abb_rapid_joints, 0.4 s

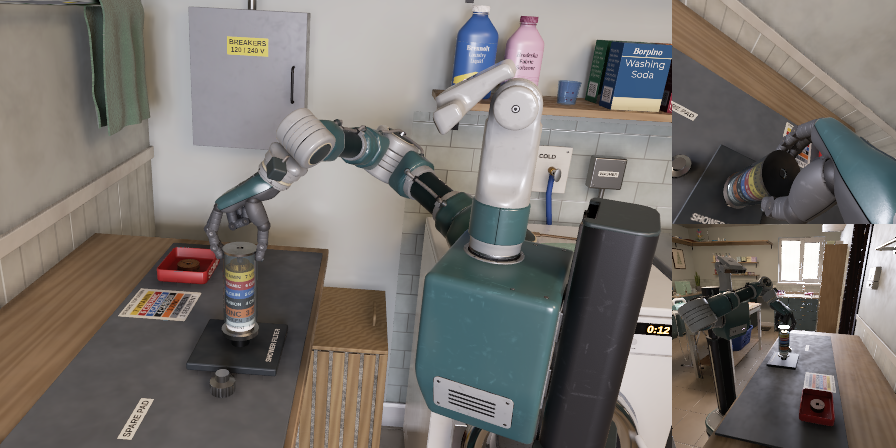R joints 109 32 -76 117 80 -90 68, 458 25 198, 0 0 -100, 95 30 0, 50, tips 16 11 125, 24 76 125, 6 76 125, -10 43 56, -22 41 51. Torso joints 591. Base. Camera -74 754 580, 41 -84 -34, -89 -45 5
MoveAbsJ [108.6,31.9,-75.9,116.8,80.5,-90.3,68.3], vmax, fine, tool0;
g_MoveTo 49.6;
Set_thumb [16.1,11.3,124.6];
Set_index [24.4,75.8,125.5];
Set_middle [6.5,76.0,125.0];
Set_ring [-9.9,43.1,55.6];
Set_little [-21.6,41.4,50.7];
Set_torso [591.3];
Set_base [0.0,0.0,0.0];

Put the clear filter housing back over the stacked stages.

MoveAbsJ [107.3,32.2,-76.8,117.7,79.2,-89.6,68.8], vmax, fine, tool0;
g_MoveTo 34.9;
Set_thumb [19.3,49.4,115.5];
Set_index [21.9,56.5,121.3];
Set_middle [6.1,57.8,119.6];
Set_ring [-10.1,43.4,55.4];
Set_little [-21.2,41.3,50.7];
Set_base [0.1,0.1,0.0];
